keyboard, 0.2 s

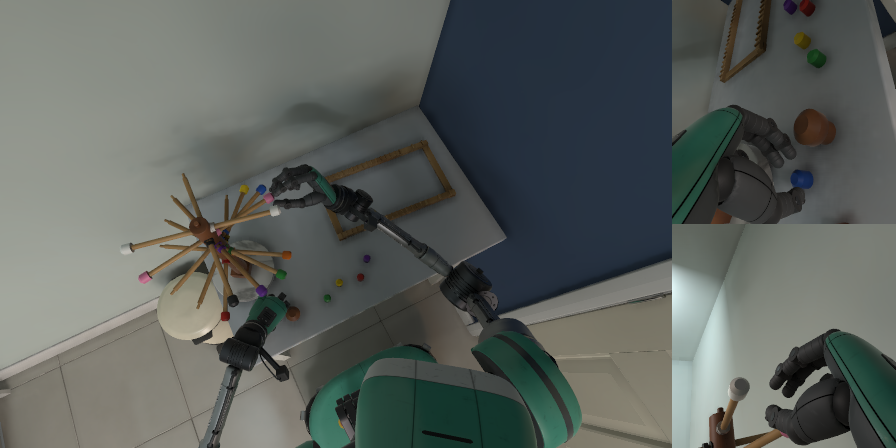R -126 742 328, -87 -24 -43, -4 -83 55, 14, tips 15 32 125, 24 61 125, 6 61 125, -10 40 67, -22 39 59. L -176 1042 132, -22 96 16, -59 1 -81, 28, tips 15 -26 124, 24 -68 125, 6 -68 126, -10 -40 66, -21 -39 60. Base. Camera 1079, -1 94 34, 100 1 0

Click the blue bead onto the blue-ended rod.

R> x1 L> a3 f15 w2
